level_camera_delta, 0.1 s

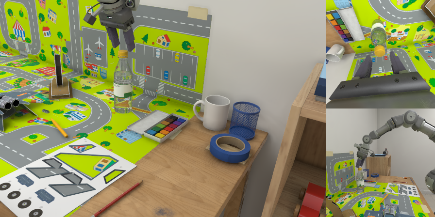R -114 246 951, 19 93 30, -85 0 53, 52. Camera 483, 2 44 90, 100 -6 0

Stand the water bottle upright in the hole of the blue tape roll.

R500528499
